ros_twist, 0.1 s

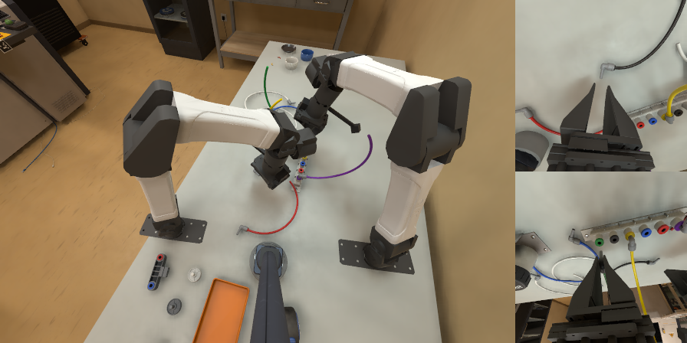R 416 -108 91, 4 28 -96, -98 19 1, 9. L 274 62 64, 15 12 -98, 73 -68 3, 20. Camera -74 12 599, 53 8 -85, 14 -99 -1

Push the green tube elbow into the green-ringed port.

right_twist: {linear: {x: 0.000, y: 0.000, z: 0.000}, angular: {x: 0.00, y: 0.00, z: 0.00}}
right_gripper: {position: 0.000}
left_twist: {linear: {x: 0.000, y: 0.000, z: 0.000}, angular: {x: 0.00, y: 0.00, z: 0.00}}
left_gripper: {position: 0.020}
